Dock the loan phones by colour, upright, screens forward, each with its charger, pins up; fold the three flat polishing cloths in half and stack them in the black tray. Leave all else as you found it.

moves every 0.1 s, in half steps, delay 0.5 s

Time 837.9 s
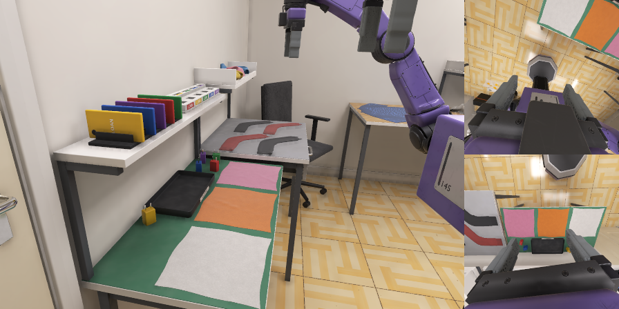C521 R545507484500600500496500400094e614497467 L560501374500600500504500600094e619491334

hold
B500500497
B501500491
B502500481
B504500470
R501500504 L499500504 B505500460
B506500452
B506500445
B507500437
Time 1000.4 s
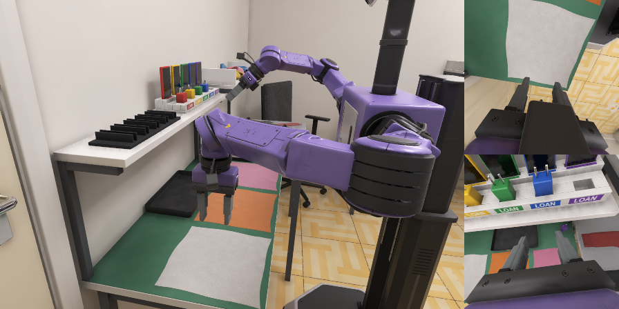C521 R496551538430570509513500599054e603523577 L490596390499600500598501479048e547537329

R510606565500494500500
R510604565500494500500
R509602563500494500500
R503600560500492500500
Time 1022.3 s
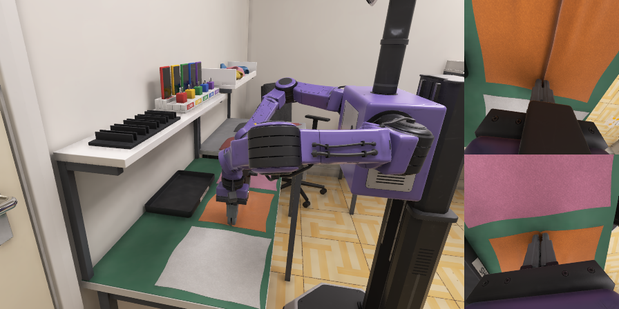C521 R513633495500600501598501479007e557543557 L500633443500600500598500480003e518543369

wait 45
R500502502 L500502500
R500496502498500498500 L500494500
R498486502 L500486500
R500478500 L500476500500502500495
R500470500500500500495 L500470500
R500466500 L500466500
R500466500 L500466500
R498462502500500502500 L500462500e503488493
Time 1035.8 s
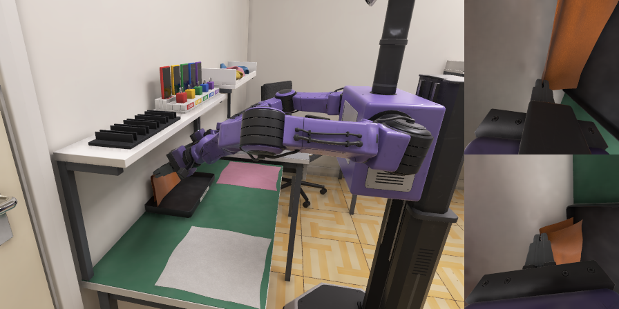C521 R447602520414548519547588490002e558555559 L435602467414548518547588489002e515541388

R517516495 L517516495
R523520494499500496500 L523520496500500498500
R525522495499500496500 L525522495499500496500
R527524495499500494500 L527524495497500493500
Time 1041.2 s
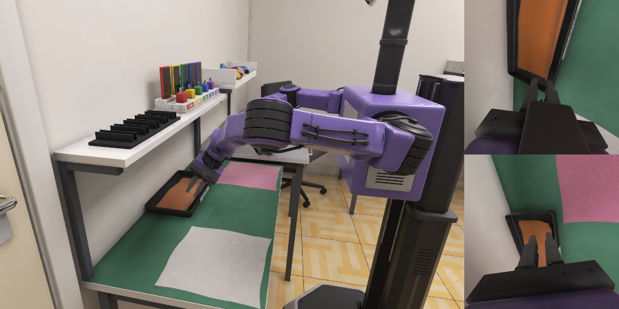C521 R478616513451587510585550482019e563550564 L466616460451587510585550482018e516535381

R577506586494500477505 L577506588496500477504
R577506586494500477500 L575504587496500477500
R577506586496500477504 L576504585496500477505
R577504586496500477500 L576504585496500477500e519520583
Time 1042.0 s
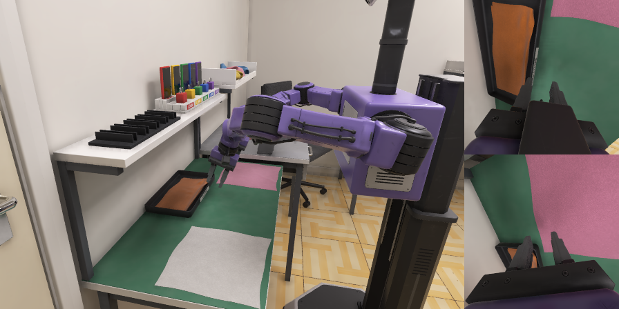C521 R498618536469595506593531480038e584548577 L486618483470595506593531480037e517537402

R566518561496500479500 L565520563495502481500
R557528543497500481500 L557530545497500483500
R550536528497500485500 L550538528499500486500
R538542515498500487500e514506501 L538540515500500488500e513536519
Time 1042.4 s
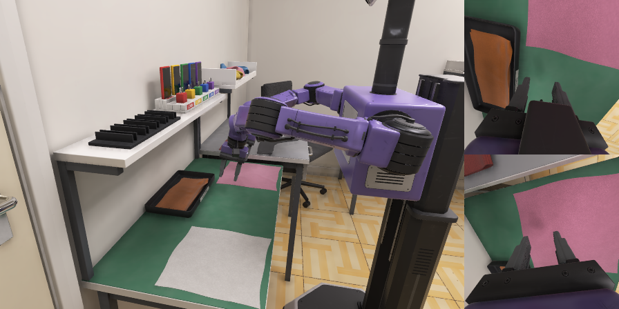C521 R510618550482598504596519479047e596548580 L498618498482598504596518480047e520541416

R527542507500500492500e504508501 L529542508500500492500e508534512
R515538505 L518538503
R508534501 L508536501
R504528501500500498500 L502528500
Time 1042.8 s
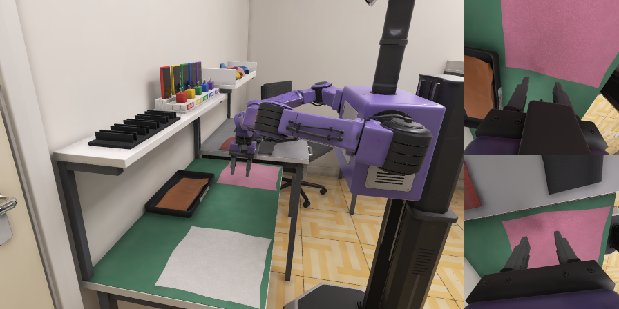C521 R522621561494600501597506479050e604548582 L509621509494600501598506479050e527545428

R502524500 L500524500
R500518500 L500518500
R500514500 L500514500
R500510498 L500508500
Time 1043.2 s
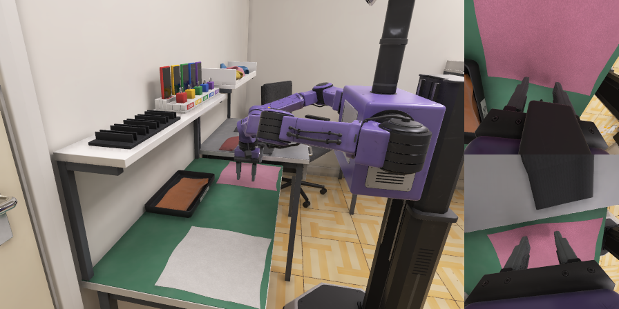C521 R527628563499600500598501479050e606549582 L515628511500600500598501479050e528551431

L500506500
hold
hold
R500504500500500500490 L500504500500500500490
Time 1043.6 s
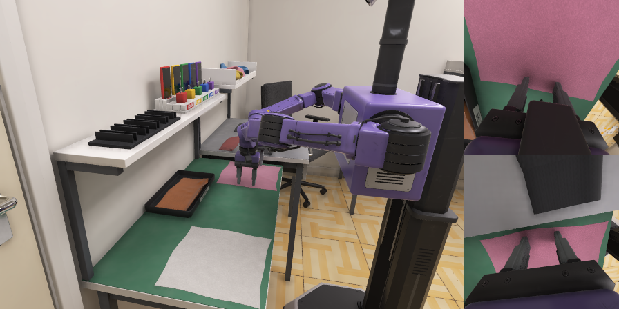C521 R528632563500600500598500479050e605550582 L515632511500600500598500479050e529553432

R500504500498500500490 L500504500500500500490
hold
R500504500500500500503 L498504500500500500503
hold
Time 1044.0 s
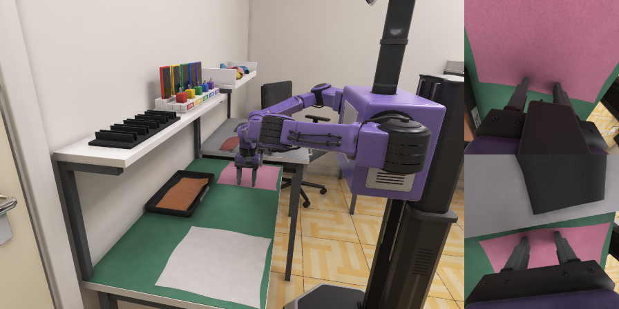C521 R527633563500600501598500479050e604550582 L515633511500600500598500479050e529554432

R500504500500500500492 L500504500500500500492
hold
hold
L498504500
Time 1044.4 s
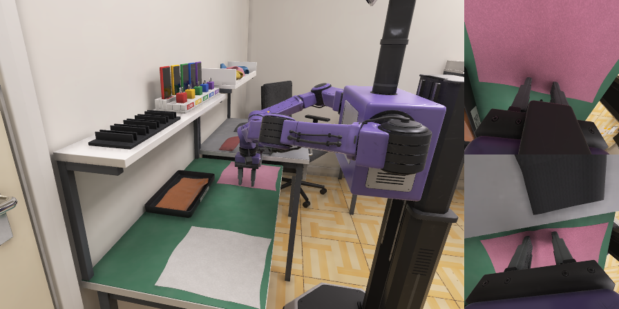C521 R528633563500600500598500479043e604550582 L515633511500600500598500479043e530554432

R500504500500500500494 L498504500500500500494
hold
R500504500500500500493 L498504500500500500493
hold
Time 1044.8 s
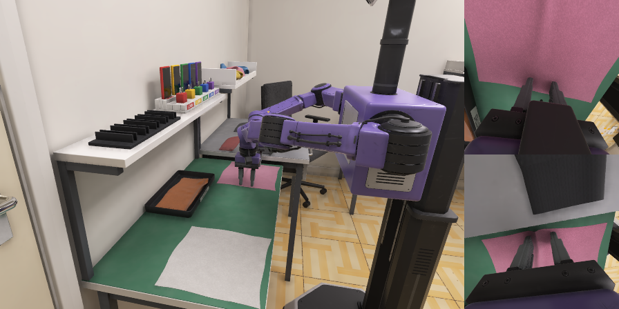C521 R528633563500600500598500479036e604550582 L516633511500600500598500480035e530554432

R498504500500500500493 L498504500500500500493
hold
R500504500500500500492 L498504500500500500492
hold
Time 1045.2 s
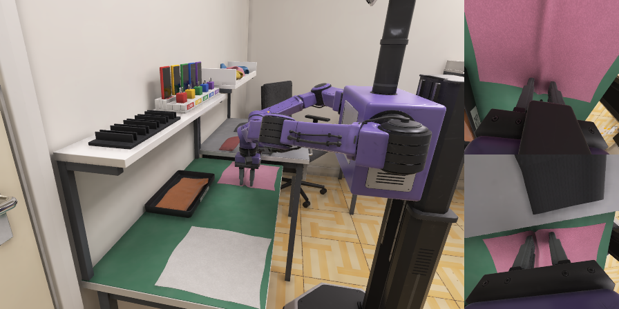C521 R528633563500600501598500479025e604550582 L516633511500600500598500480024e530554432

R500504502500500500495 L498504500500500500495
hold
R500504500498500500503 L500504498500500500504
R500504500498500500495 L500504498500502500495
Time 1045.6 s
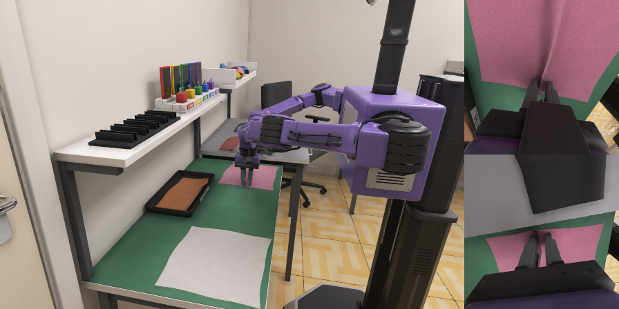C521 R528633563500600501598500479012e604550582 L516633511500600500598500480011e530554432

hold
hold
R502504500
hold
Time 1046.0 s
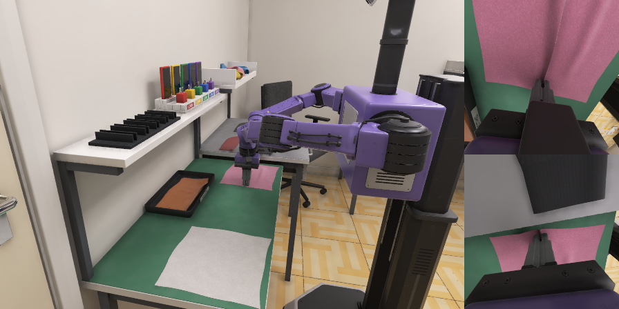C521 R527633563500600501598500479005e604550582 L515633511500600500598500480004e530554432

hold
R502498500 L500498500
R502492500 L500492500
R502482500 L500482500
R500474500 L498474498
R500468500 L500468498
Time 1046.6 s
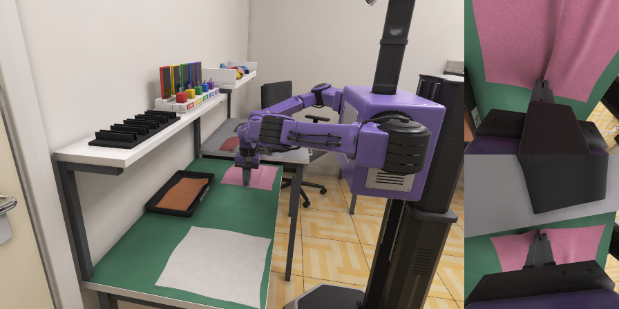C521 R527633563500600500598500479002e604550582 L515633511500600501598500479002e529553432

R500466500 L500466498
R500464500 L500464500e495486493
R500462500502500500500 L500462500500498502500
R498456500503500505500 L498458500499498504500
R498450500502500509500 L498452500500500508500
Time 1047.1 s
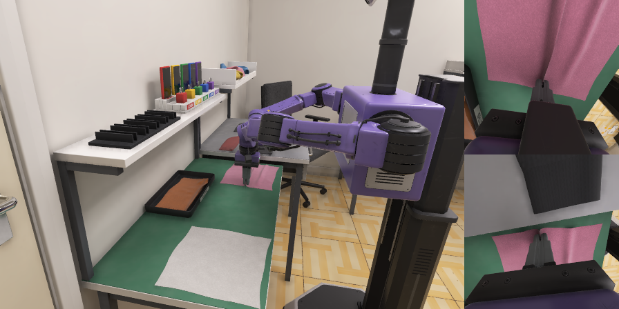C521 R528631563500600500598500479002e605550582 L515631511500600500598500479002e529552432

R498444500504500513500 L498444500502500513500
R498440500503500517500 L498440500503500517500
R496438497505500519500 L498438498503500519500
R494438497505500519500 L495438495505500519500e495452481
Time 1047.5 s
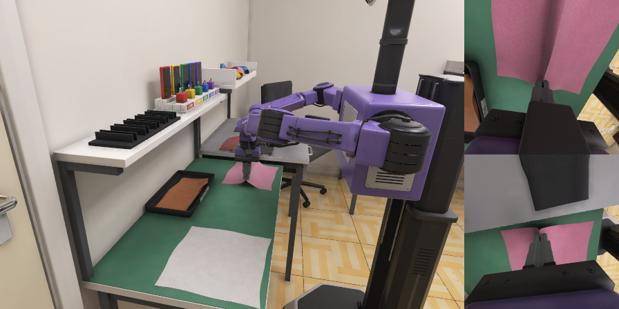C521 R528625563500600500598500479002e607549582 L515625511500600500598500479002e528549431

R491438492505500519500 L491438492504500521500e496452477
R488438490504500521500 L488438490504500521500e497454475
R486442487504500521500 L486440487504500521500
R488446488504500521500 L486446487504500521500
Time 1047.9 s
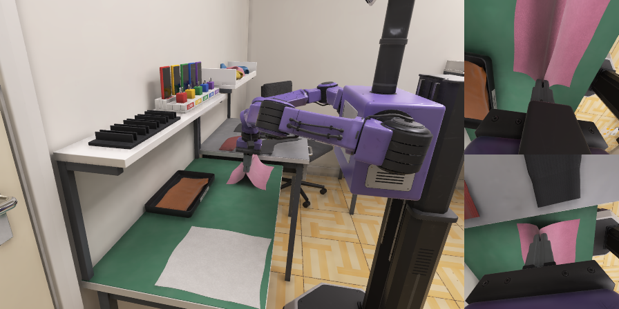C521 R527616563493600502598507479002e611548582 L515617511493600501598507479002e527542429

R490458488503500517500 L490456488503500517500
R492468490502500513500 L492470490502500513500
L495482495
R498492500501500504500
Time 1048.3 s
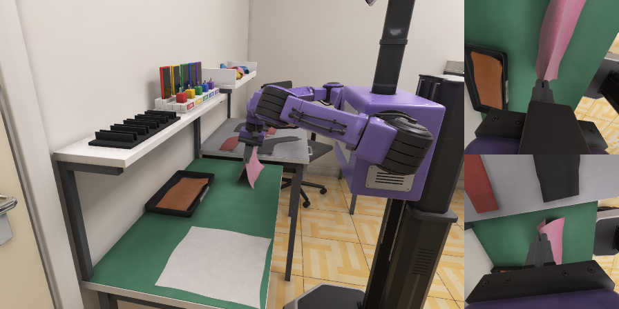C521 R526606562482598504596519479002e617548582 L514606510481598504596519480002e527534426

R500498500 L500498500
hold
hold
hold
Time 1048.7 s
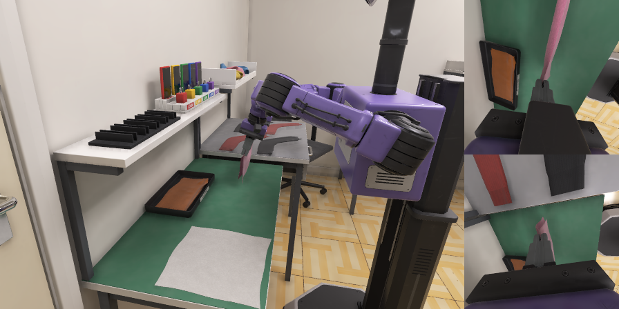C521 R524598560472596506593529480002e620548582 L512598508471596506594529480002e527527423

hold
hold
hold
hold
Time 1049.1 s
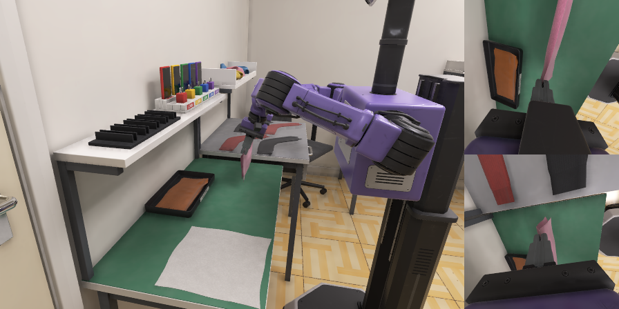C521 R524597560470595507593531480002e620548582 L512597508470595506593530480002e527526423

hold
hold
hold
hold
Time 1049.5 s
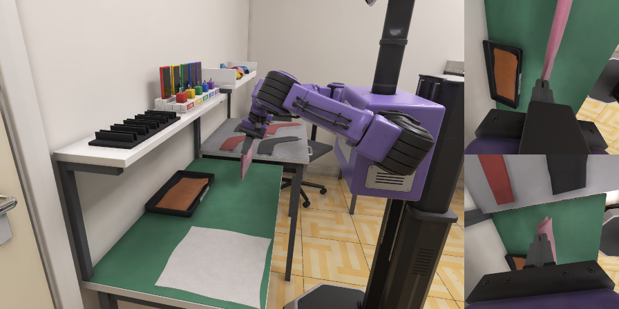C521 R524597560470595507593531480002e620548582 L512597508470595506593530480002e527526423

hold
hold
hold
hold
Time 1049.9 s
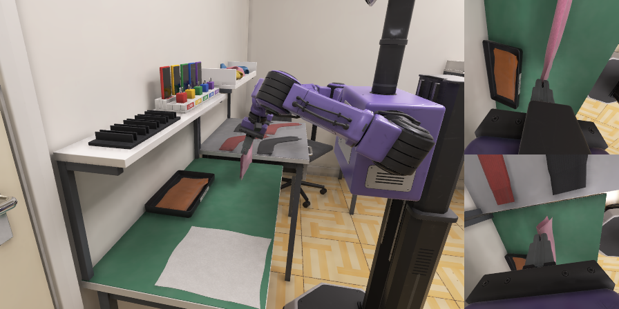C521 R524597560470595507593531480002e620548582 L512597508470595506593530480002e527526423

hold
hold
hold
R495498493500500502500 L495498493502500502500
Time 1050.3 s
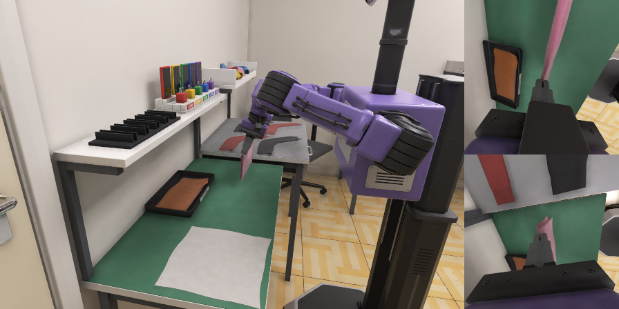C521 R524597560470595507593531480002e620548582 L512597508470595506593530480002e527526423

R488498486501500504500 L490498486503500507500
R480496474502500509500 L481496472502500511500
R471494462504500513500 L471494460503500515500e485486461
R461492448505500519500 L461492446505500519500
R453492436506500523500 L453492436504500523500
R448490429505500525500 L449492427505500525500
R447490425505498527500 L447490425505500525500e489474431
R445488425505498527500 L447490423505500527500e489478429
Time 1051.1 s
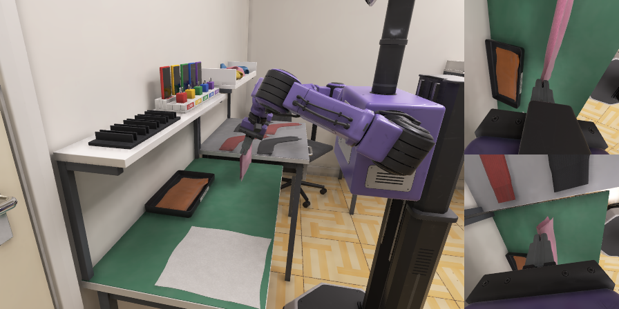C521 R522597558468594507592533480002e619548582 L510597506468594507592533480002e527525421

R445490425505500527500 L447488423505500527500e491482429
R445488425505500527500 L447490423505500527500e495482432
R445490425505500527500 L447488425505498527500e496484432
R445488427507500528500e425500488 L447490425505498527500
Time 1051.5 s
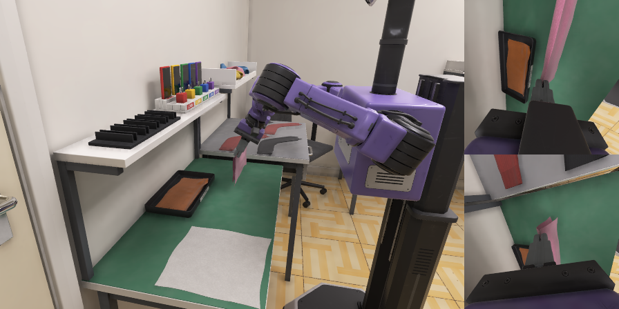C521 R515596549457590510588544481002e613547582 L503596497456589510587545481002e524521412

R444490428507500528500e420500481 L444490428505498527500
R441492436505500527500e423502477 L441492436505500525500
R435492443505500525500e425500476 L437494445503500525500
R431494455504500523500 L431496455504500523500
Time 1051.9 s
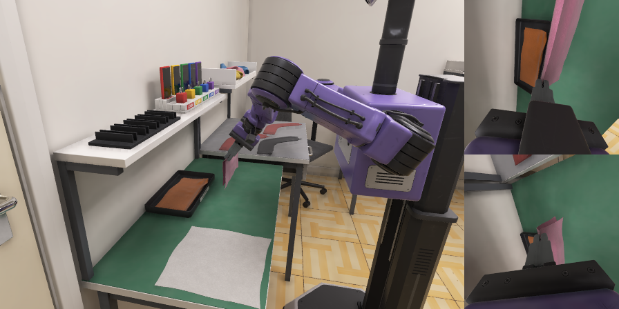C521 R506594536444582512580557483002e602544581 L494594484443581513579558483002e522517399

R427498464504500523500 L427498464504500521500
R424500471504500521500 L424500469504500521500
R423502475504500521500 L424502473505500519500
R424502482505500519500 L426502480505500519500
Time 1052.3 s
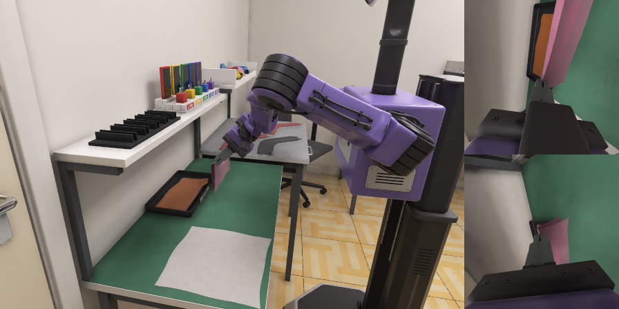C521 R497592524432572515570569485002e589544578 L485592472431571515569570485002e522516389

R427504488505500517500 L427504486503500517500
R430504495503500515500 L432504493503500515500e488526498
R433506502504500513500 L433506500502500513500
R435508508502500511500 L436508506502500511500
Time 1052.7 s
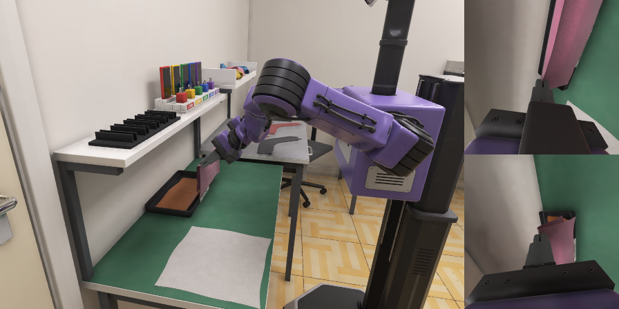C521 R485592517424562517561578487002e578545574 L473592465423561517560579487002e521519382

R437510511502500511500 L439510511502500511500
R440510515502500509500 L442510514502500509500
R442510516502500509500 L444508514502500509500
R446510514503500507500 L449508511503500507500
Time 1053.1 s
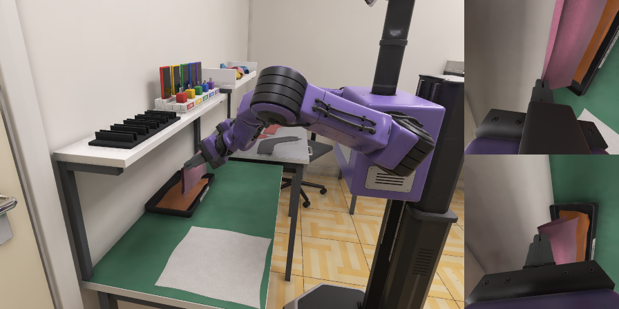C521 R473593514418554518553584489002e569546569 L461593463417553518552585489002e520522381

R451510513501500506500 L453508510501502506500
R457510510501500506500 L458510508501502504500e493524513
R462508509 L462510509
R466508508 L468510508502500502500
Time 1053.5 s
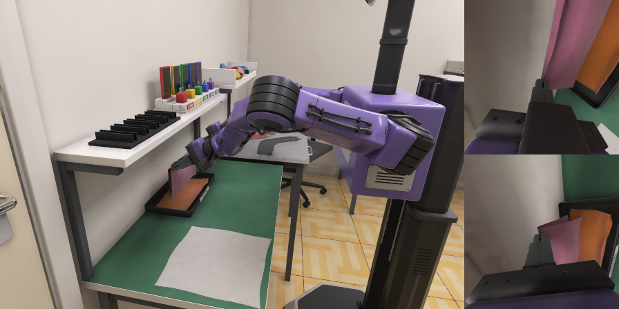C521 R462594516415549519548587490002e565549565 L450594464414548518547588490002e518526384

R470510509 L470508507
R474508507502500502500 L475508505
R478506506 L479506504500500502500
R483504505e495516493 L485506503
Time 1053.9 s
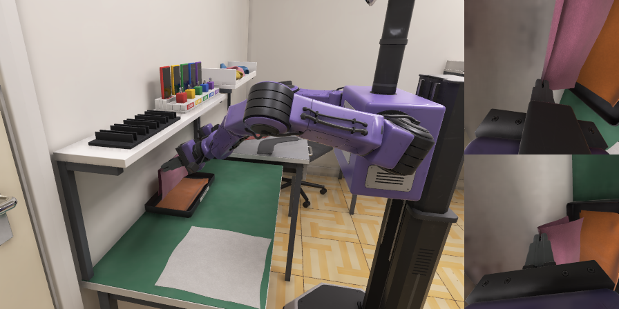C521 R453596518413546519545589490002e561551562 L442596466413545519544589490002e517529388

R487504504e497514495 L489502502
Re500516498
hold
hold
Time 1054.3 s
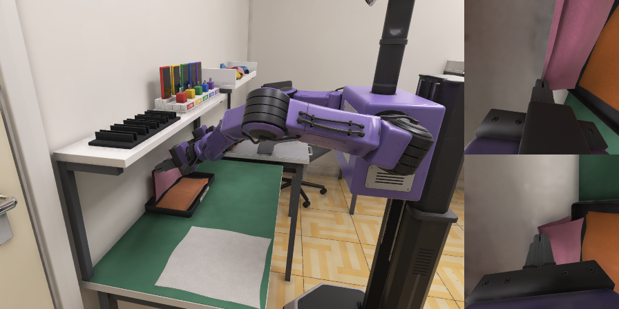C521 R448597519413545519544589491002e559553560 L437597467412544519543590491002e516533390

L500500500502500500500
hold
hold
hold
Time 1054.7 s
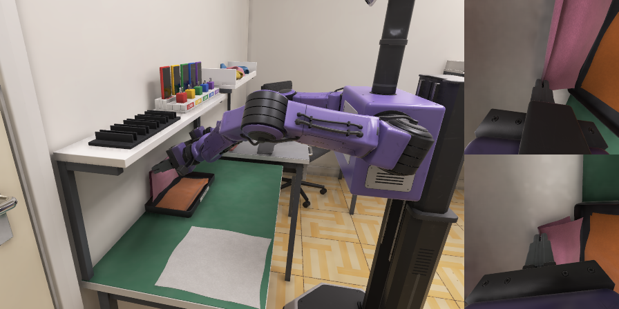C521 R445598519412544519543590491002e558555559 L434598467412544519543590490002e516534391

hold
hold
hold
hold
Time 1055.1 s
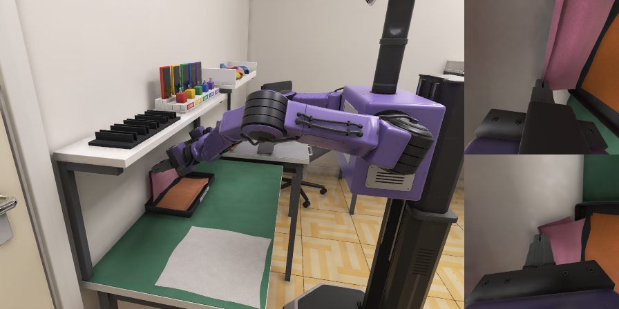C521 R445598519412544519543590491002e558555559 L434598468412543519543590491002e516534391

hold
R502502498 L502502498
R504506499 L502506498
R507512497 L506512499
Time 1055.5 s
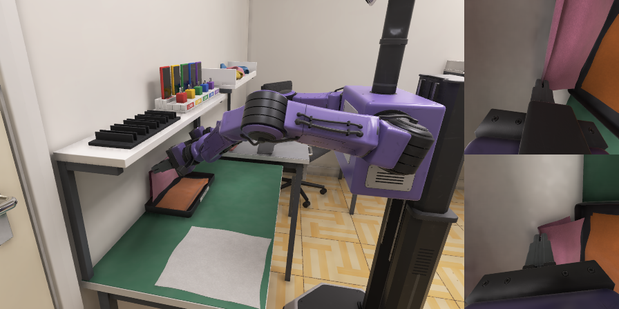C521 R445598519412544519543590491002e558555559 L434598468412543519543590491002e516534391

R511518498e506516503 L508518500
R513522498e509520506 L511522498
R513524498498500500500e507526503 L511524498498500498500
R513524496498500498500e507520503 L515524497
R513524496499500496500 L517524495499500496500
R515526497499500494500 L522526494499500494500
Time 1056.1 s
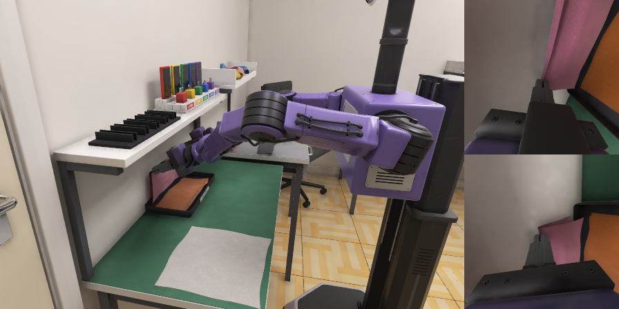C521 R446599519412544519543590491002e559556559 L435599467412543519543590491002e516534391

R515526497499500494500 L523526494498500491500
R517528497498500491500 L525528495498500489500
R519528495498500489500 L527528495496500489500
R523528496497500485500 L530530493496500487500
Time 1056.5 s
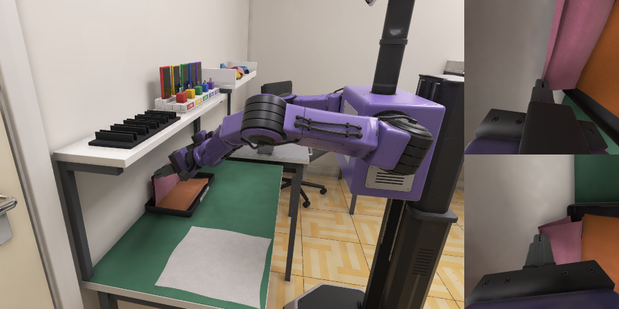C521 R448603519413545519544589490002e560559559 L436603467412544519543590491002e516536391

R527530495497500485500 L530530493497500485500e500504492
R528530493497500483500 L530530493497500483500
R528530493497500483500 L530530493497500483500
R528528493495500481500 L530528493497500481500
